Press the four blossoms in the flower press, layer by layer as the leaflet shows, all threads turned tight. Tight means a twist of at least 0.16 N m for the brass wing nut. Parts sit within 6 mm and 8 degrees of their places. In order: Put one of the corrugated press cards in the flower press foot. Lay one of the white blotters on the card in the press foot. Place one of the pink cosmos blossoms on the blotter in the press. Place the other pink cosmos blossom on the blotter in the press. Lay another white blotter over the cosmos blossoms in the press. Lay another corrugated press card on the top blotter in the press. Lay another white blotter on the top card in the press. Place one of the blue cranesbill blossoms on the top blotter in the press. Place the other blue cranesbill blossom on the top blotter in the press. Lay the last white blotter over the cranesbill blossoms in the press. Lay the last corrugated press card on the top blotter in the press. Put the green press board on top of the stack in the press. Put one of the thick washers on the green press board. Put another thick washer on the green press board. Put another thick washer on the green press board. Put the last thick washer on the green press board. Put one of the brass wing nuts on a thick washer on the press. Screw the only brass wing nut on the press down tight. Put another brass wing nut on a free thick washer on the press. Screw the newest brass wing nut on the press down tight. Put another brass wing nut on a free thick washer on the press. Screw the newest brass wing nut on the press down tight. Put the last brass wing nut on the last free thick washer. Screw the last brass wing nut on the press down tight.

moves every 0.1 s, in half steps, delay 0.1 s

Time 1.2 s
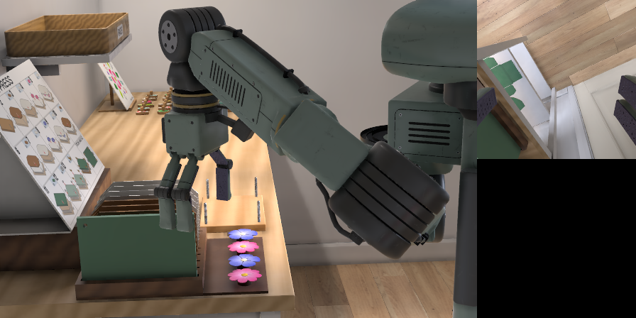C516 R485598508500600500456500410120e538573445

hold
B496497500
B485490500
B474482500
B468478500
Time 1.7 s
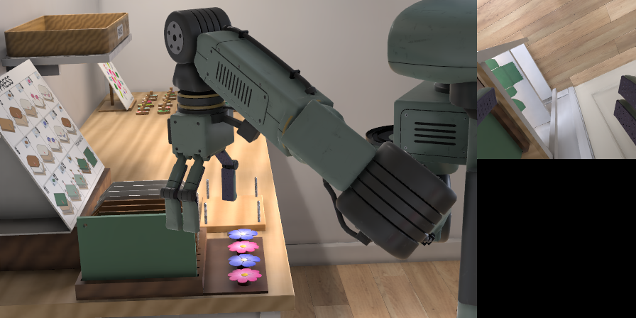C516 R491598509500600500456500410120e544573446

B473481500
B487490500
hold
hold
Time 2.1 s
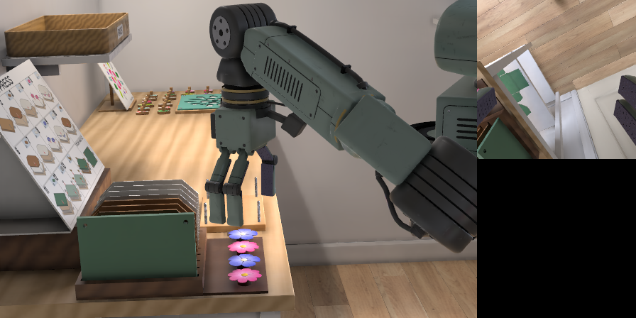C516 R501598511499600500456500410120e553573447

hold
hold
hold
hold
hold
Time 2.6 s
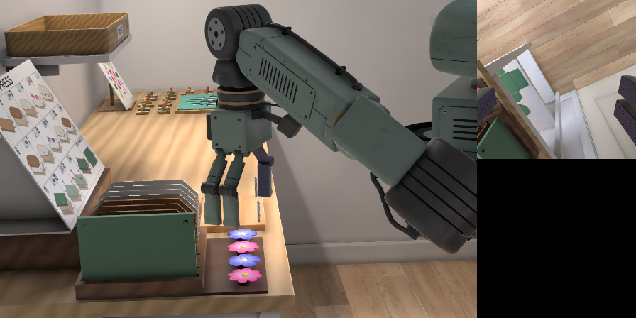C516 R499598511500600500456500410120e552573447

R495500504501500503500
R486502507501502506500
R474502514503506509500e493498503
R463502519505508513500e492494504
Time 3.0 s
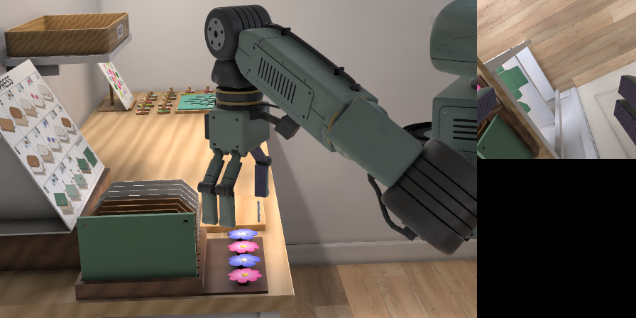C516 R497598512496600501455499411120e551574448

R452500525505510518500e487494505
R441498530506512523500e481498506
R429496537505514528500e480496508
R420492543506518531500e476494510
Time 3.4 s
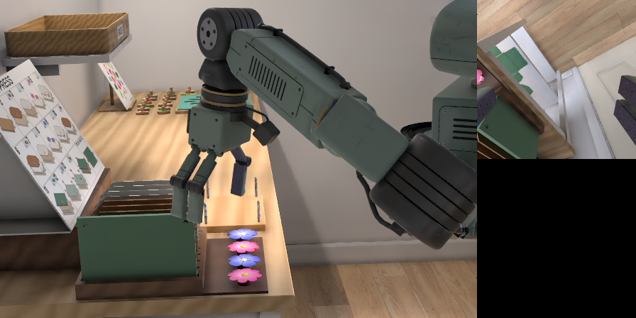C516 R484598519481598506447495415120e548572449

R413486550507522536500e473496511
R403478557505526542500e472492513
R398472564503528548500e471492514
R394460573503532553500e467494516
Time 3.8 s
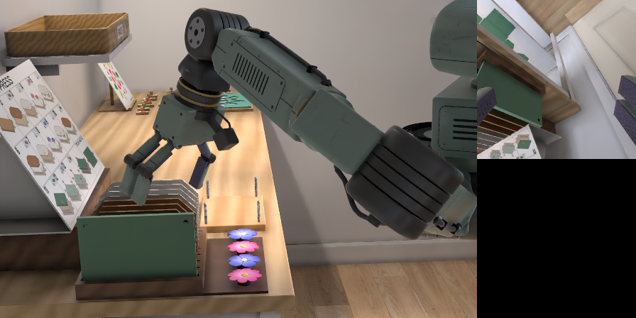C516 R467595528460591513437483424120e543571451

R397450580501538556500e466494518
R402438588497542561500e465494520
R409428598494544566500e464494521
R421418609492548569500e461494525
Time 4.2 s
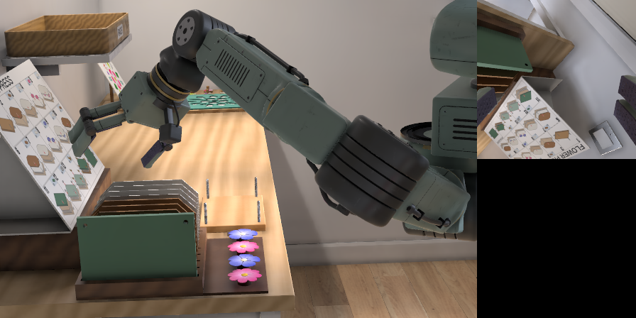C516 R446584546433569528431455443120e535569456

R438410620488552574500e462492527
R459406627486554578500e464490529
R483404639483558582500e461492532
R509410639481558581500e461494532
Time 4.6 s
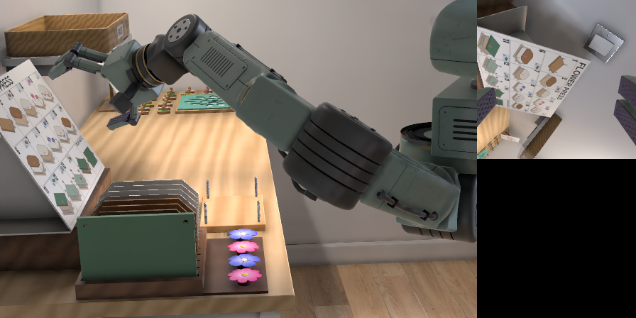C516 R434565571421533551449418474120e526566462

R533416641479560585500e462492535
R551432631478560586500e462496535
R563450620478558586500e465498534
R567472601477556581500
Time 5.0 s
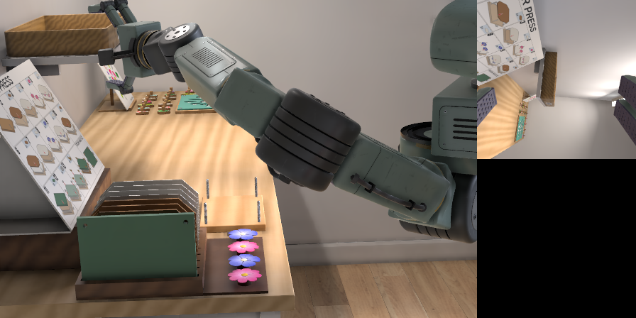C516 R443548603444498583509401504120e517563472

R566494581474554577500
R561516563470552579500
R552540548467550577500e474498531
R545558533463548576500e473498532
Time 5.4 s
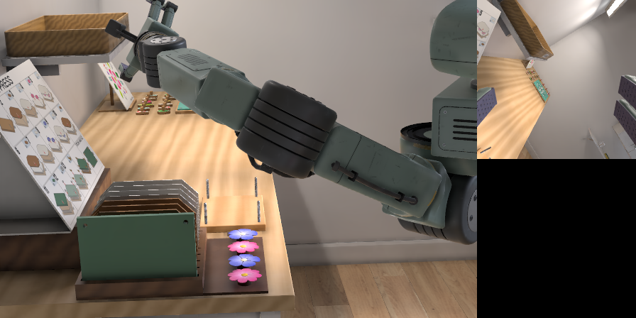C516 R456551617481496598564423510120e512562479

R540572523456550579500e474496535
R535580512455550581500
R531586504455552583500
R528588497456558586500e473494550
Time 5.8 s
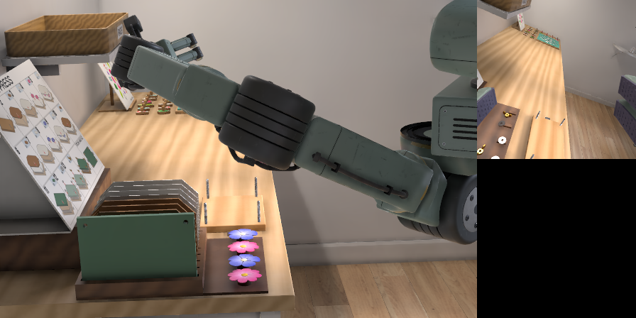C516 R463565620508522597595468499120e508561484

R518586491457562584500e472496556
R508578484458562580500e473494557
R500568476458562573500e478490557
R490560469458562568500e481490557
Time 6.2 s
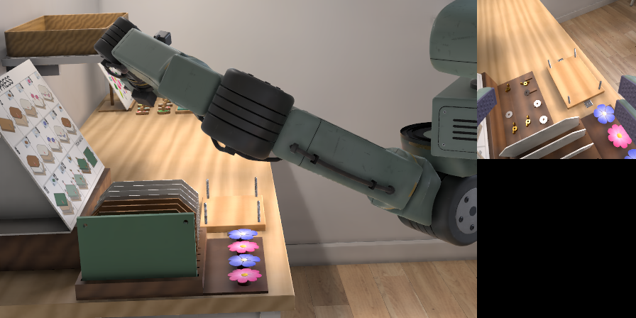C516 R466582618523560577588521458120e502560495

R480552462458560561500e483492556
R472540459460554552500e486494553
R470528458461548543500e488494550
R469518460464544536500e491494545
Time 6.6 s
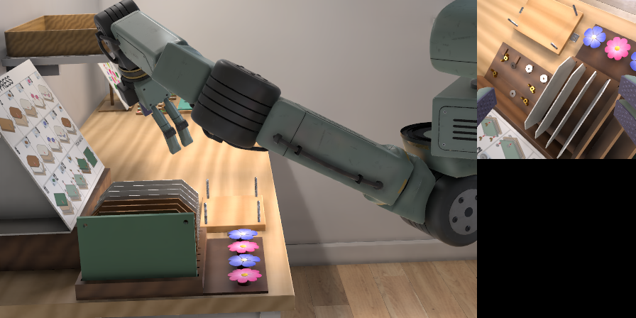C516 R461592609518587545549532419120e498559506

R469510460465538530500e494494542
R473504462467532524500e494494537
R476498467469528520500e495496535
R480494472474524516500e497496529
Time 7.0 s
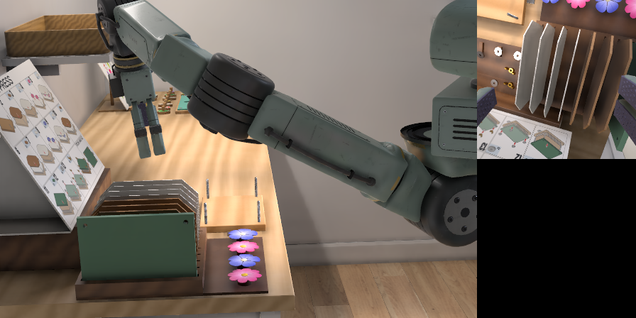C516 R454594600507598516516515402120e496558516

R482494476478520511500e500496524
R487494479482514509500e499496519
R491494484486510507500e498498513
R496496492491506503500e499500509
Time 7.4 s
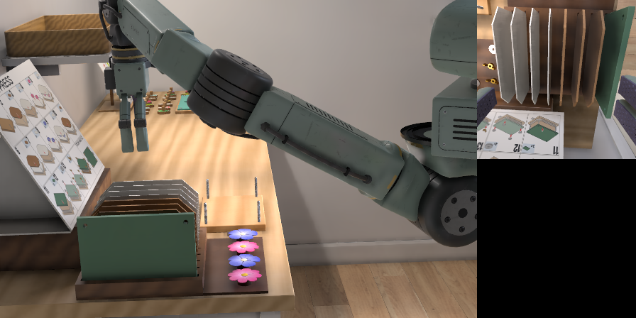C516 R451593596501600502504502400120e495558521

R498498496
hold
hold
hold
R500510500500500500460
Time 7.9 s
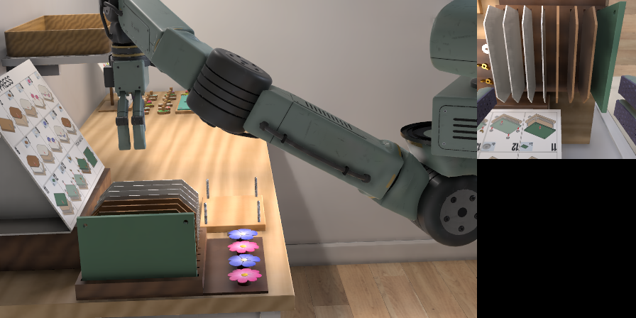C516 R451592595500600500503500400120e495558521

R500518500500500500460
R500524500500500500460
R500524500500500500460
R500524500500500500460
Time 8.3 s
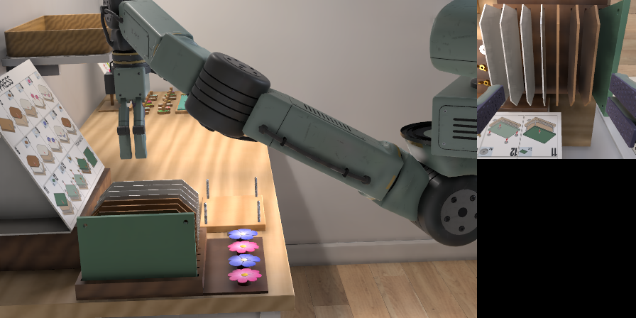C516 R451596595500600500503500400102e495559520

R500524500500500500460
R500524500500500500460
R500524500500500500460
R502524501500500500460
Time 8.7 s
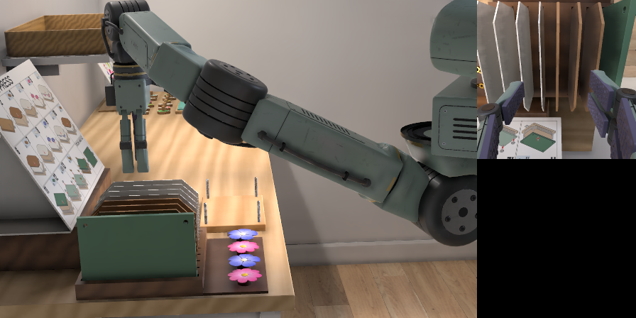C516 R451601595500600500503500400066e494561519

R500524500500500500460
R500524500500500500466
R500524500
R500522500
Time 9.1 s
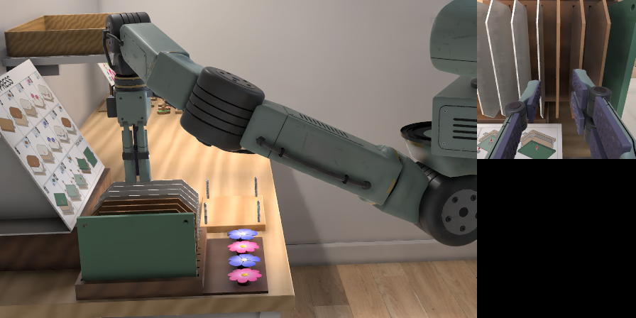C516 R451607595500600500503500400030e493563518

R500520500
R500512500
hold
hold
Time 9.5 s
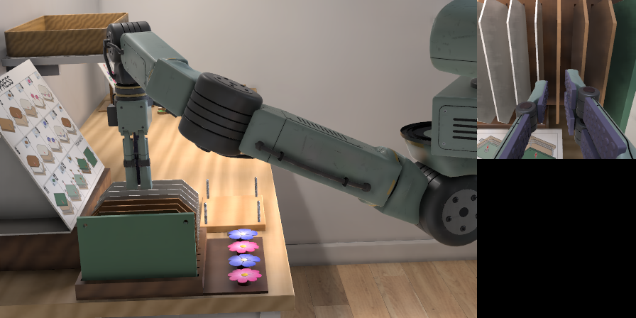C516 R451610595500600500503500400018e492565517

R501514498
R502528497
R501538496
R501538498
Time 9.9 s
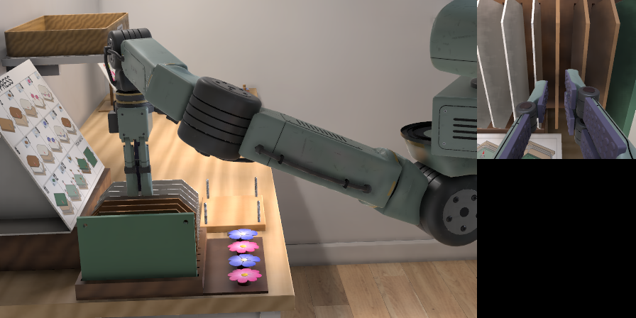C516 R451614595500600500503500400018e492566516

R500534500
R500526500
R500514500
hold
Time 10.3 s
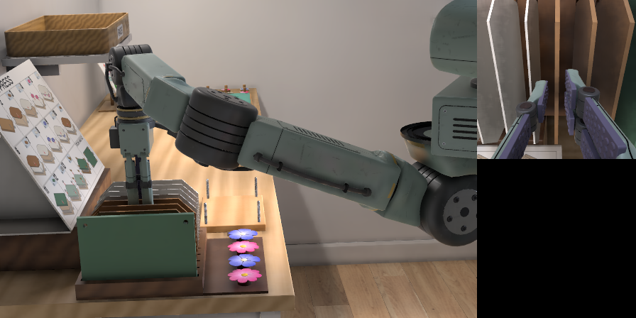C516 R451620595500600500503500400018e491569514

hold
R500500500500500500482
hold
hold
hold
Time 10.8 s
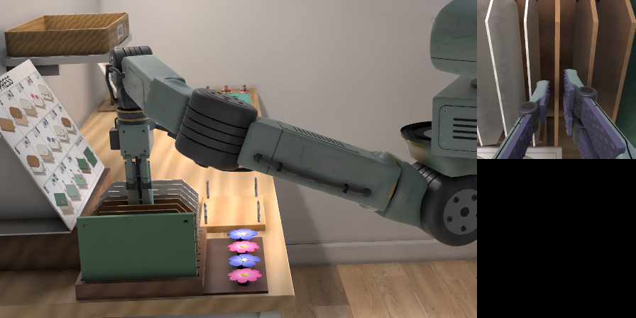C516 R451621595500600500503500400012e491570514

hold
hold
hold
hold
